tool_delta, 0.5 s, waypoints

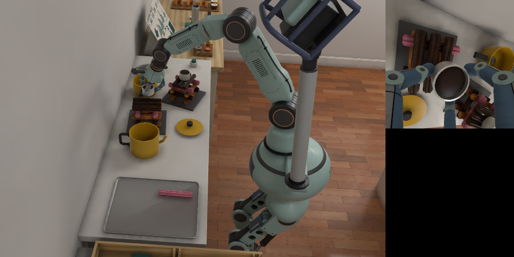R -152 1011 1525, -27 92 26, 28 -19 94, 50, tips 0 -35 146, 29 16 146, -27 16 145. Base. Camera 2036, 3 63 78, 100 -5 0

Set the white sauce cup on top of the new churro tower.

R500478510501500498485t500509498i491493498m508495497 B500500500
